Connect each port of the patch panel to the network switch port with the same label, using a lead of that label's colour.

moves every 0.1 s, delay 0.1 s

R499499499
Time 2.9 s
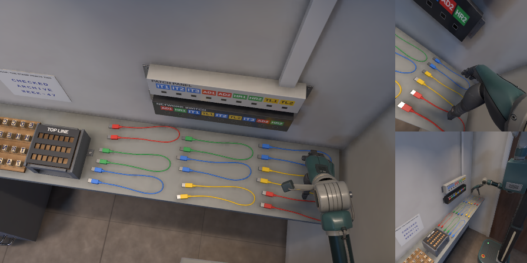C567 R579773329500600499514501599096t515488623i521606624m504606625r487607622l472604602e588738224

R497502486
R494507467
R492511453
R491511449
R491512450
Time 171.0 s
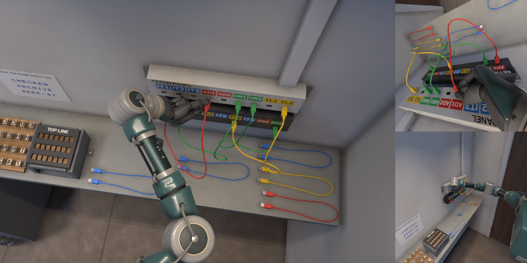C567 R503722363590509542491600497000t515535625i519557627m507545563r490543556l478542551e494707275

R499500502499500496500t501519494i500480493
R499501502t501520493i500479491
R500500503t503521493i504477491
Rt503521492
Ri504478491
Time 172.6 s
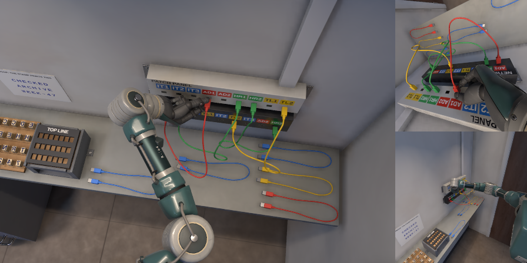C567 R503723364588507548495600495005t516532626i517559627m507545563r490543556l478542551e496708273

R502498492499483500500i498508499m500500506r500497504l501498505
R502498493499484500500t499497499i498506499m500500506r500498506l500499504
R501498495499484500500i499502499r500499504
R500499495498484500500m499500502l500500502
R501499495498484500500i500499500m499500502r500500502
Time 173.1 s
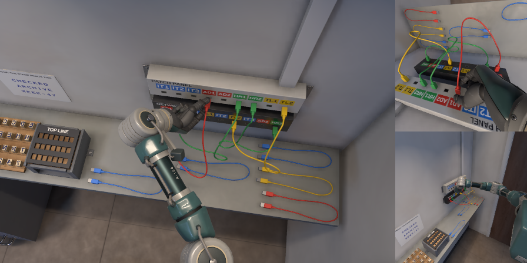C567 R504722362569509572496600492013t515527624i515566625m507545570r490540562l478540556e505708261

R502498495499483500500m500500502r500500502
R502498495499484500500m500500502r500500502l501500502
R501498496500490499500m500500502r500500502
Rr500500502
R498500500500500500500l500499501
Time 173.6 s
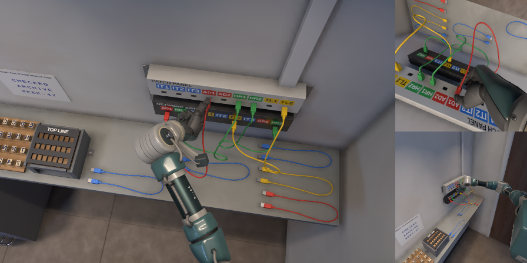C567 R505722360550510586499599489013t515527624i516566626m506544573r490540565l479540559e510707252

Rm500499501
Rt500503500i500496500
Rt500505500i500494500
Rt500505500i500494500
Rt500505500i500493500
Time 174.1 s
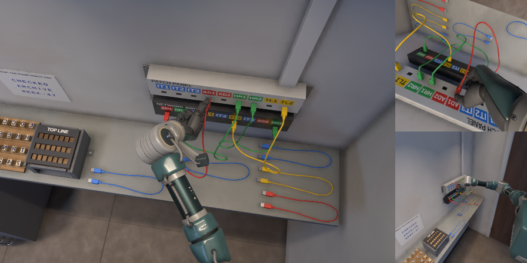C567 R505722361550510586499599489007t515531624i516562626m506543574r490540566l478539559e510707252

Rt500504500i500497500
Rt500504500i500499499
Rt500505500
Rt501509497i502487496m500500499r500500499
Rt502517493i504477492m500500497r500500497l501501498
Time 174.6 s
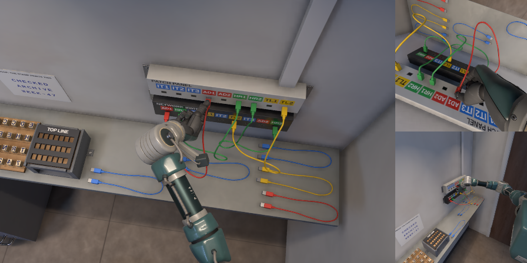C567 R505722361550510586499599489001t515536625i516560626m506544574r490540566l478539559e510707252

Rt503525488i506469486
Ri506472487m500500497r500500497l501501497
Rt503526489i505473487m500500497r500500497
Rm500500497r500500497l500500498
R499499500m500500497r500500497l500500498
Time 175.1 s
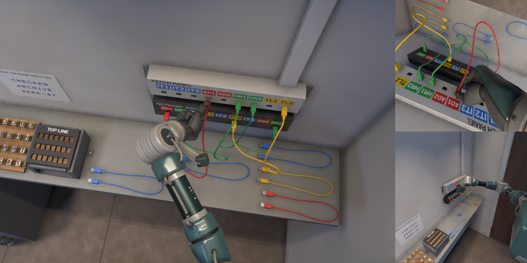C567 R505722361550510586498599489000t515536624i516557626m506544569r490540561l479540556e510707252

R499499502
R499499504m500500497r500501497l500501498
R500499505
R500499506m500500497r500501498l500501498
R501499508
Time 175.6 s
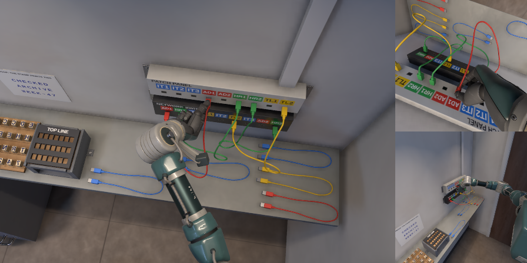C567 R505722361551510586498599489000t516536624i517557626m506544565r490541558l478541553e510707253

R501499510m500501498r500501498l500501498
R501499512
R501499510
Rr499501500
hold
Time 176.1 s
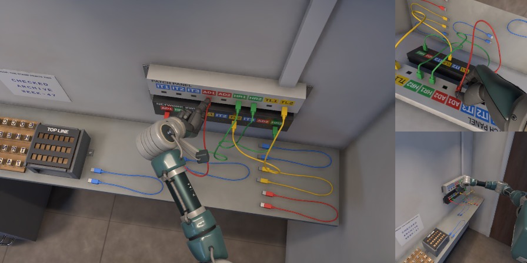C567 R505722363551511585498599489000t516537624i517557626m506545563r490542556l478542551e509707255

hold
R500499504t501513496i502485495
R499500499t499500500i500499500r501500500
Rt500499500i500501500
R498500499t500499500i500501500
R494499493t500499499i500502499
R491498483t500499499i500503499
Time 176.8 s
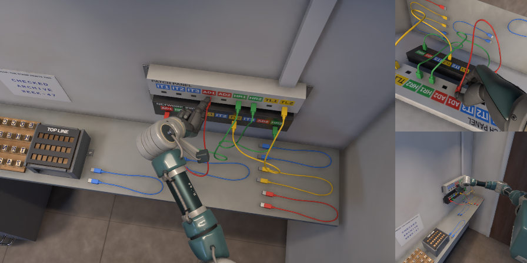C567 R505723363550510586498599489003t516533624i517559626m506545563r491543556l478542551e510707254

R489497470501503503500t500495500i499506500m500498503r499499502l500499503
R488496460502507506500t499495500m500497505r499498506
R488494453504511509500t499497501i499503500m500499507r499500505l501498506
R488493449505513511500r500499503l500499503
R488494450505514512500m500500504r500500502l500500503
